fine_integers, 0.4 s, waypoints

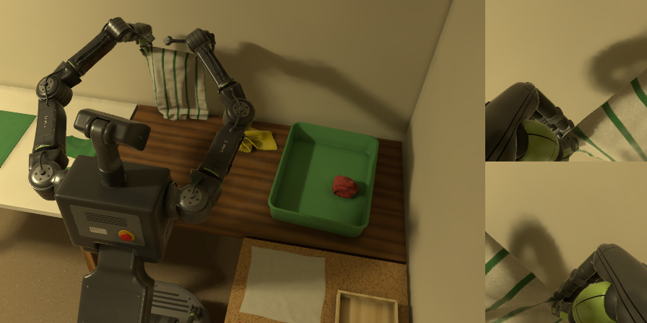R 694 -81 1161, 29 3 -96, 95 14 29, 0, tips 15 35 125, 20 49 125, 4 51 127, -12 47 122, -28 49 109. L 694 119 1159, 26 -2 -97, -95 14 -26, 0, tips 15 -39 125, 22 -50 125, 4 -48 126, -13 -47 122, -27 -49 109. Base. Camera -836 -498 2248, 68 11 -72, 18 -98 2
69416,-8052,116146,19102,22081,3115,0,1548,3525,12548,2038,4924,12520,396,5126,12687,-1232,4706,12185,-2792,4946,10907,69421,11864,115853,-19214,22257,-2758,0,1496,-3924,12490,2154,-4954,12542,428,-4821,12607,-1255,-4680,12181,-2711,-4923,10945,0,0,0

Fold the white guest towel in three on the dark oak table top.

62964,-8081,110220,19683,22771,1659,0,1668,5274,11970,1993,4242,12223,448,4476,12359,-1233,4701,12186,-2786,4943,10907,63027,11929,109924,-19746,22874,-1396,0,1627,-5355,12014,2072,-4180,12283,457,-4378,12361,-1254,-4750,12179,-2704,-4920,10945,1,1,0
